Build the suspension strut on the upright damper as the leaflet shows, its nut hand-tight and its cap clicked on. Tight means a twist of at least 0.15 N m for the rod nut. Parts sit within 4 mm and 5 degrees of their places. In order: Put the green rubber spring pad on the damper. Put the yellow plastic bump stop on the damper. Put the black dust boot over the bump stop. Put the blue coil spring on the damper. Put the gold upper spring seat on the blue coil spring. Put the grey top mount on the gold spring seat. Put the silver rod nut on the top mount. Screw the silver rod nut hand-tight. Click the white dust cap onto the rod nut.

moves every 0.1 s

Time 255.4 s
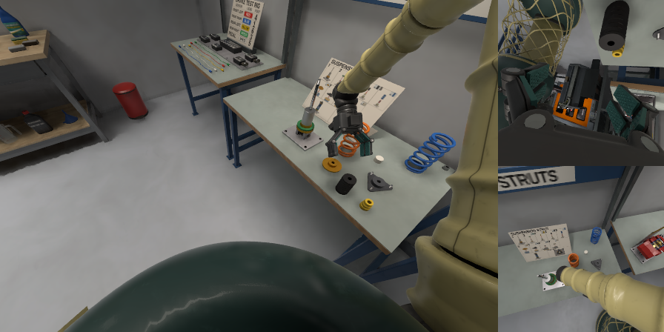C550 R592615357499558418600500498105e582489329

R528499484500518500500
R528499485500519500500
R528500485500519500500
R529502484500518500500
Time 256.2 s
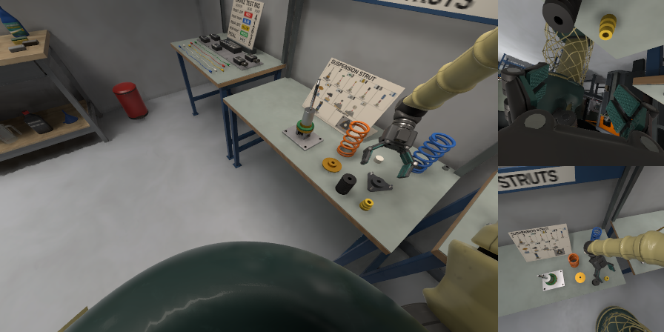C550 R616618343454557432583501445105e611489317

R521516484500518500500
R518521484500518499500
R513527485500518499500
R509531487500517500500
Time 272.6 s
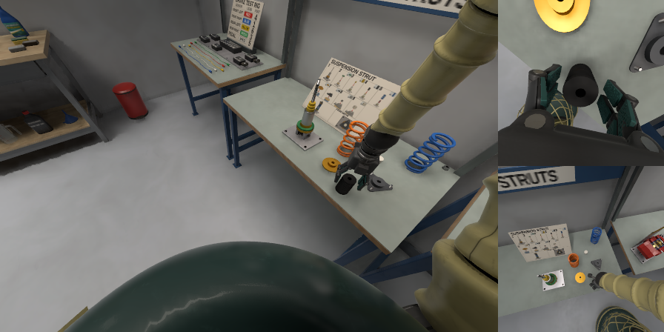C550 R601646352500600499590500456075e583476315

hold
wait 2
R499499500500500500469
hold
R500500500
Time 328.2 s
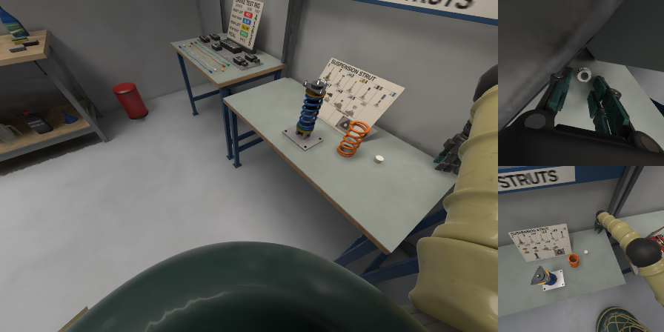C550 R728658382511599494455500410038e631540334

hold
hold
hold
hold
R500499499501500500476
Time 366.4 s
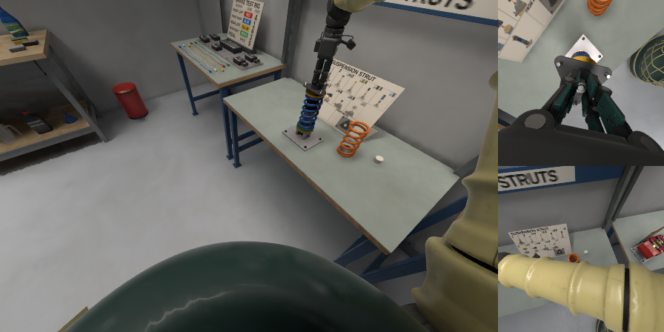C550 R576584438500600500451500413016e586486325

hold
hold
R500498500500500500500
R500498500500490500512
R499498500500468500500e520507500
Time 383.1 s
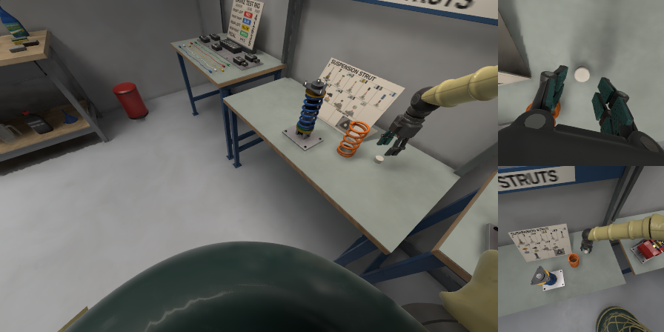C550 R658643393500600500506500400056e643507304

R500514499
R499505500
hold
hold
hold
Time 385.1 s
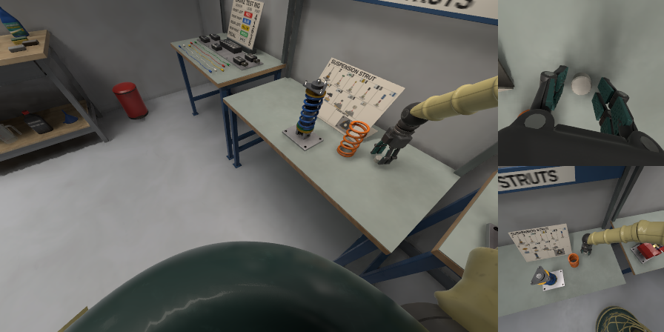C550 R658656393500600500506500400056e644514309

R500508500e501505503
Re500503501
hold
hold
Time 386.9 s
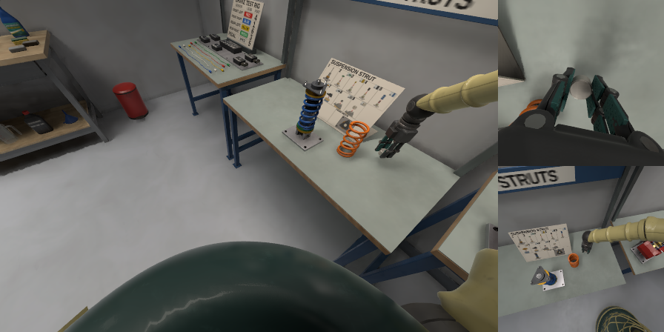C550 R657644393500600501506501400033e643507304

R491446504e491474484
R488447505e489474486
R485449507e488476489
R482450509e486478492
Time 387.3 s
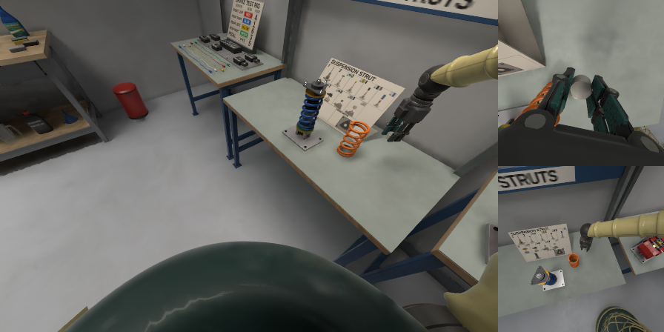C550 R653621396500600501506501400033e638495298

R477452512e484480495
R473453514e482481497
R470456515e480483501
R467460517e479485504
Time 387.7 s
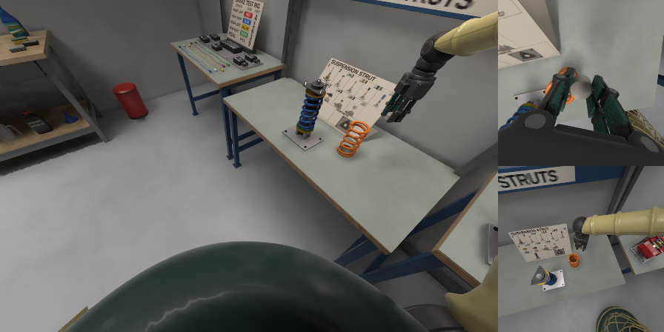C550 R642601402500600500506500400033e630487296

R464465519e477487508
R461468521500499500500e476489510
R458472522e475491513
R456476523e474493515
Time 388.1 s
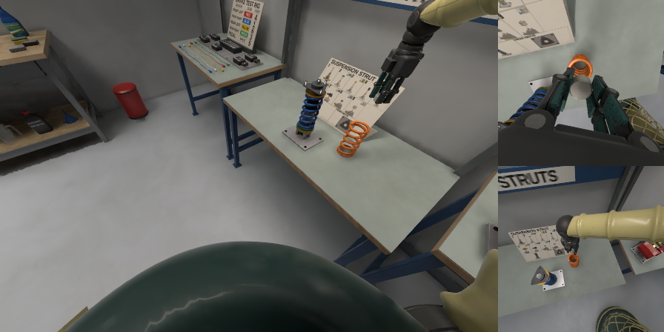C550 R625586410500600500507500400033e620482301

R455480523e473495517
R454483523e473498518
R453484524e472499518
R453485524e471500519
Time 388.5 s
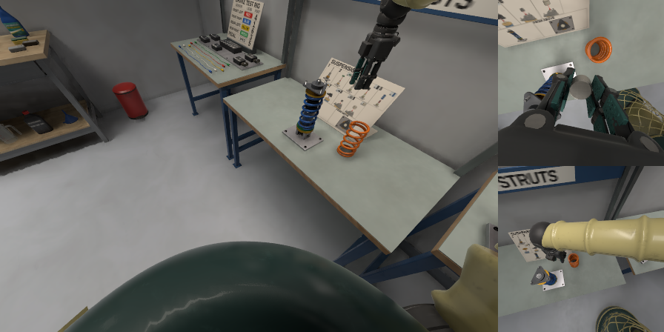C550 R606578421500600500507500400033e607480309

R453486524e471502520
R454488525e472504520
R457492523e473505519
R461496520e475506518
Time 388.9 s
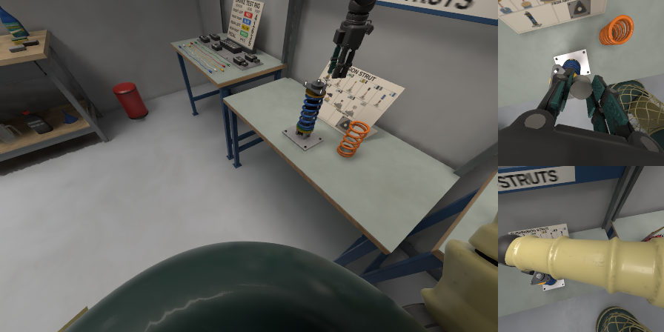C550 R586573432501600500507500400033e594481318

R469502515e481507515
R477506511
R487508507
R494508503
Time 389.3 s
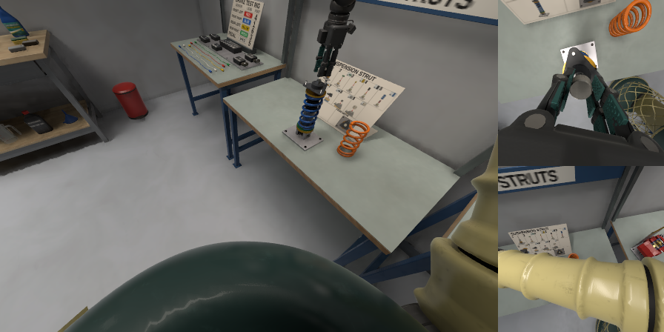C550 R576575437501600500507500400033e588484323

R498504501
hold
hold
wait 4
R500500499
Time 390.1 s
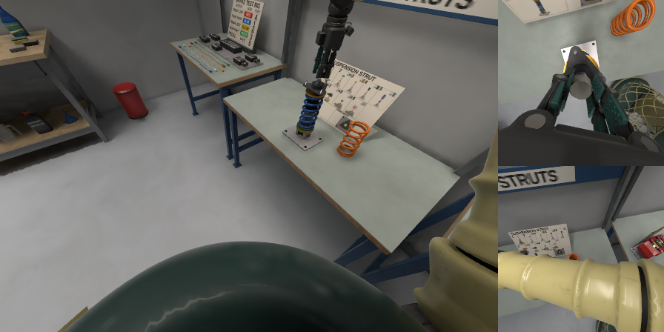C550 R575576437500600500507500400033e588485323

hold
hold
R500500500
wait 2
R500502500
R500504501
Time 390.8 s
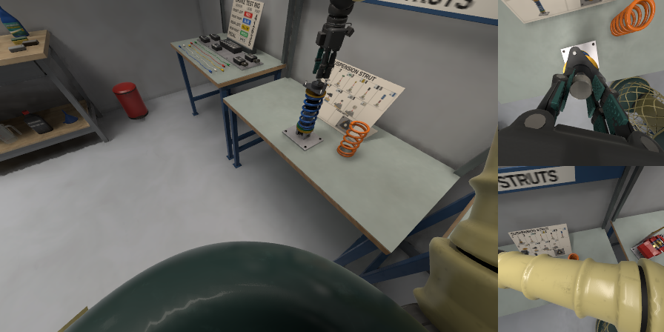C550 R576577437500600500507500400033e588485324

R500506501
R500505500
R499505500
R499505500
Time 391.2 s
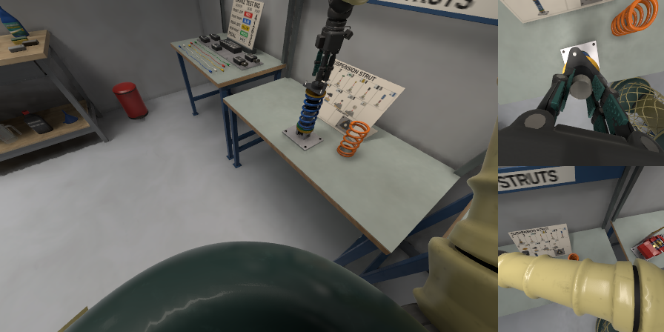C550 R576579438500600500507500400033e588485324

R500505500
R500505500
R500505499
R500505499
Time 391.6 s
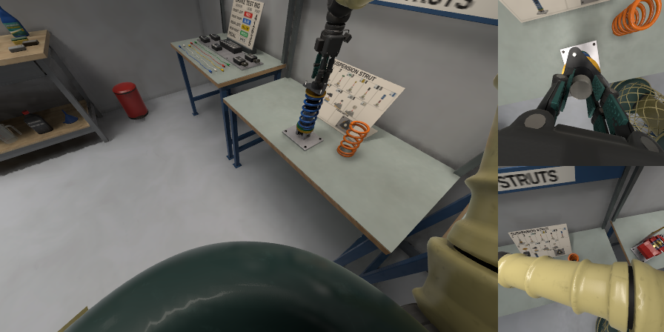C550 R576582438500600500507500400033e588486325

R500504500
R499504500
R499505500
R499505500
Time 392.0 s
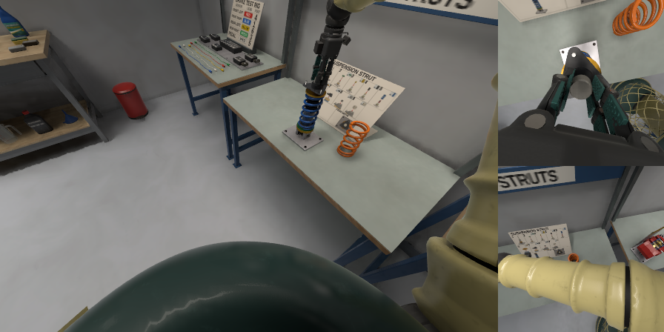C550 R576583438500600500507500400033e588486325

R500507500
R500509500
hold
hold
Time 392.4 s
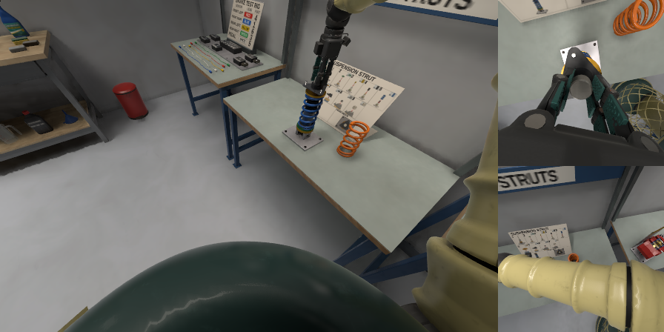C550 R576584438500600501507501400033e588487326

R499504500
R499500500
Re503501501
hold
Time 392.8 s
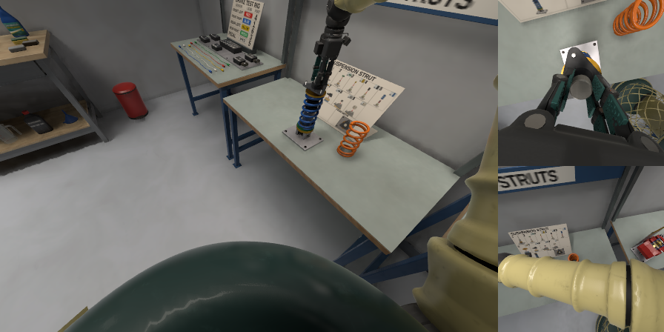C550 R576584438500600501507501400033e588487325

hold
hold
R499498500
R499497500
hold
hold
R499499500500500500500
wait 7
R499500500500500500527
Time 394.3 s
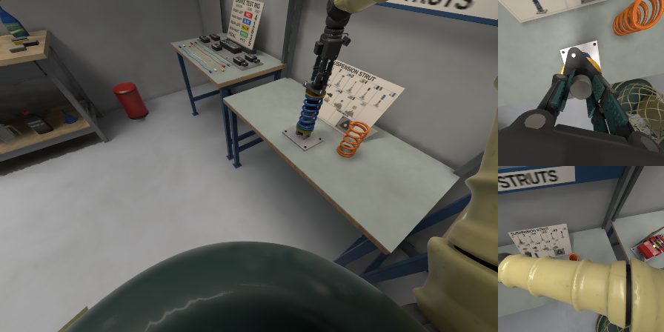C550 R576584438500600501507501400033e588487325

hold
hold
hold
hold
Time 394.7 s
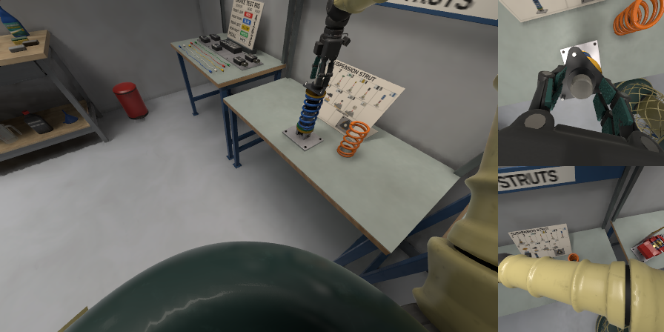C550 R576584438500600501507501400060e588487325

hold
R500493500499500500500
R500486500498500500500
R498477499
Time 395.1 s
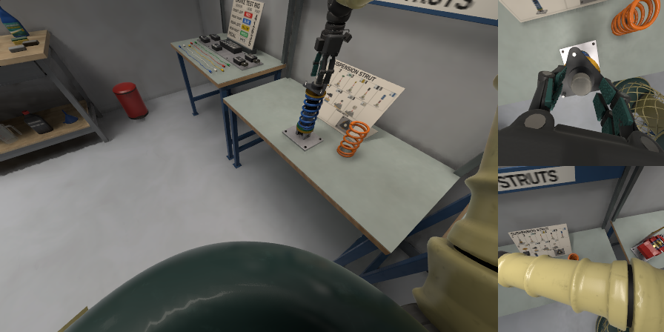C550 R576580438500600499507499400060e588486325

R496469498
R493460495
R489456493e496486487
R486461491
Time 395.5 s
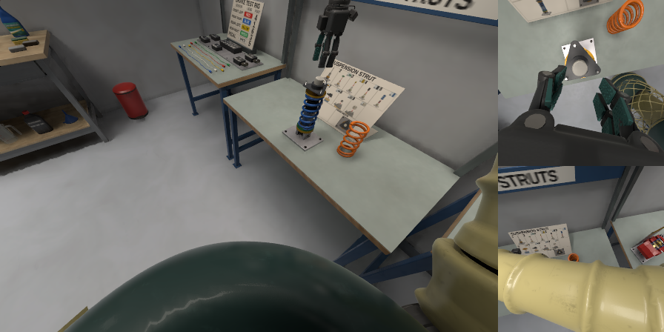C550 R572563435500600499507499400060e586481321

R485471490
R487482492
R491490495
R496496498
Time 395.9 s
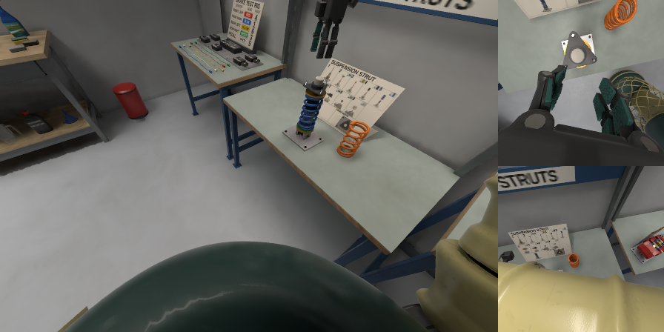C550 R567556432500600499507499400060e583477317

R499499499
hold
hold
hold
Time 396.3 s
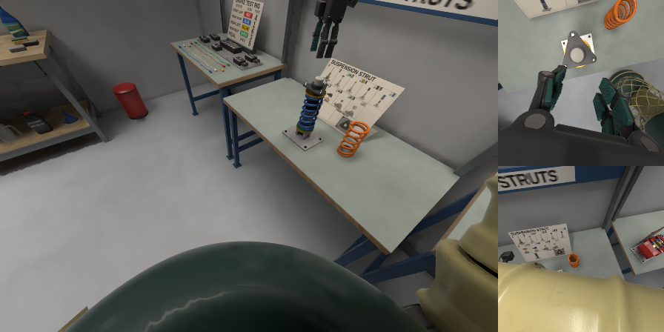C550 R567555432500600499507499400060e583476316

hold
hold
hold
hold
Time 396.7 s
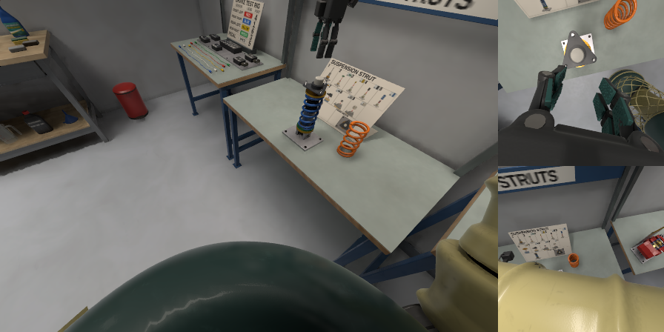C550 R567556432500600499507499400060e583476316

done
